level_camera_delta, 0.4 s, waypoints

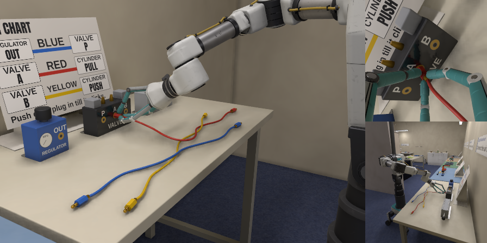R -187 338 1071, -74 53 41, 46 85 -26, 10, tips 0 -16 200, 8 3 197, -10 3 197. Base. Camera 392, 0 31 95, 100 -1 0

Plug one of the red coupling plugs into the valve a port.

R501500499500500500522t500496500i511509503m490508503 B500500500
